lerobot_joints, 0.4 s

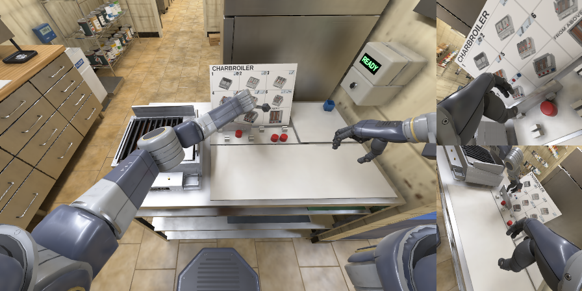R joints 83 59 -48 97 84 -102 -38, 403 -402 237, 0 0 -100, 76 65 0, 58, tips 15 11 125, 24 83 125, 6 84 125, -10 40 66, -21 39 59. L joints -18 72 -66 30 18 -64 54, 697 -62 114, 13 19 -97, -99 0 -13, 28, tips 15 -25 124, 24 -68 125, 6 -68 125, -10 -40 66, -21 -39 59. Torso joints 673. Base. Head 0 52. Camera 109 -3 647, 61 0 -79, 0 -100 0
{"right_j1.pos": 82.6, "right_j2.pos": 58.9, "right_j3.pos": -47.9, "right_j4.pos": 97.0, "right_j5.pos": 83.7, "right_j6.pos": -101.9, "right_j7.pos": -38.0, "right_grip.pos": 60, "right_thumb_x.pos": 15.0, "right_thumb_y.pos": 10.5, "right_thumb_z.pos": 124.6, "right_index_x.pos": 23.6, "right_index_y.pos": 83.2, "right_index_z.pos": 125.4, "right_middle_x.pos": 5.9, "right_middle_y.pos": 83.6, "right_middle_z.pos": 125.2, "right_ring_x.pos": -9.6, "right_ring_y.pos": 39.7, "right_ring_z.pos": 66.0, "right_little_x.pos": -20.8, "right_little_y.pos": 38.5, "right_little_z.pos": 59.3, "left_j1.pos": -17.8, "left_j2.pos": 72.4, "left_j3.pos": -65.7, "left_j4.pos": 30.3, "left_j5.pos": 18.4, "left_j6.pos": -64.4, "left_j7.pos": 53.5, "left_grip.pos": 29, "left_thumb_x.pos": 15.3, "left_thumb_y.pos": -25.2, "left_thumb_z.pos": 124.0, "left_index_x.pos": 24.2, "left_index_y.pos": -68.4, "left_index_z.pos": 125.5, "left_middle_x.pos": 6.3, "left_middle_y.pos": -68.3, "left_middle_z.pos": 125.5, "left_ring_x.pos": -9.8, "left_ring_y.pos": -40.3, "left_ring_z.pos": 65.7, "left_little_x.pos": -21.4, "left_little_y.pos": -38.5, "left_little_z.pos": 59.2, "t1.pos": 673.0, "forward.pos": 0.0, "left.pos": 0.0, "turn_left.pos": 0.0, "pan.pos": 0.0, "tilt.pos": 52.0}

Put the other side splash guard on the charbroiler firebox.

{"right_j1.pos": 82.6, "right_j2.pos": 58.9, "right_j3.pos": -47.9, "right_j4.pos": 97.0, "right_j5.pos": 83.7, "right_j6.pos": -101.9, "right_j7.pos": -38.0, "right_grip.pos": 60, "right_thumb_x.pos": 15.3, "right_thumb_y.pos": 10.8, "right_thumb_z.pos": 124.4, "right_index_x.pos": 23.8, "right_index_y.pos": 83.2, "right_index_z.pos": 125.4, "right_middle_x.pos": 6.3, "right_middle_y.pos": 82.9, "right_middle_z.pos": 125.3, "right_ring_x.pos": -9.7, "right_ring_y.pos": 39.7, "right_ring_z.pos": 65.6, "right_little_x.pos": -20.5, "right_little_y.pos": 38.6, "right_little_z.pos": 59.3, "left_j1.pos": -18.8, "left_j2.pos": 71.9, "left_j3.pos": -65.6, "left_j4.pos": 28.2, "left_j5.pos": 18.1, "left_j6.pos": -62.8, "left_j7.pos": 53.9, "left_grip.pos": 30, "left_thumb_x.pos": 15.5, "left_thumb_y.pos": -25.1, "left_thumb_z.pos": 124.0, "left_index_x.pos": 24.1, "left_index_y.pos": -68.4, "left_index_z.pos": 125.5, "left_middle_x.pos": 6.3, "left_middle_y.pos": -68.8, "left_middle_z.pos": 124.8, "left_ring_x.pos": -9.9, "left_ring_y.pos": -40.2, "left_ring_z.pos": 65.5, "left_little_x.pos": -20.4, "left_little_y.pos": -38.4, "left_little_z.pos": 59.0, "t1.pos": 672.9, "forward.pos": 0.0, "left.pos": -0.1, "turn_left.pos": 0.0, "pan.pos": 0.0, "tilt.pos": 52.0}
